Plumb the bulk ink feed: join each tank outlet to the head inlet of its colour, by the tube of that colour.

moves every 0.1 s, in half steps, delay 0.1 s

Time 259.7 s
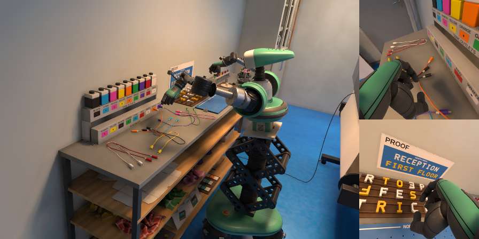C523 R578632801473596501441482579012t517528607i517566608m506543575r490541566l478539560e684625794 L489655672464593508536506593013t517473606i517433608m507456574r490459566l479461559e538602612

L460548428507462504500
L464556434505462503500e498526486
L468564443505464503500e496522498
L476564459504472502500
L485558472503482504500
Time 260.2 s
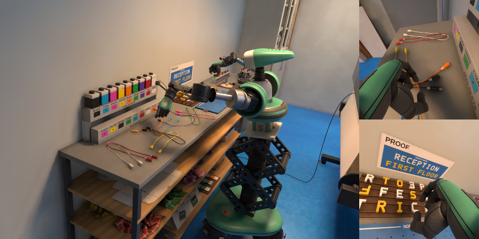C523 R578632801473596501441482579012t517528607i517566608m506543575r490541566l478539560e683625794 L479669655460592500503501600013t517473606i517433608m507456574r490459566l479461559e537610607

L495546484501490503500
L496528494
L498514499
hold
hold
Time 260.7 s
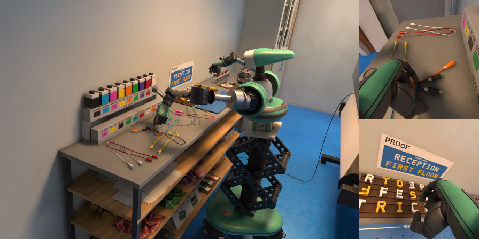C523 R578632801473596501441482579012t517528607i517566608m506543575r490541566l478539560e684624794 L477678652459591498496500600013t517473606i517433608m507456574r490459566l479461559e537614608

hold
hold
L491508500501500498500t500501500i500499500
L479518501500500496500
L471530499501500494500
L471538499500498496500
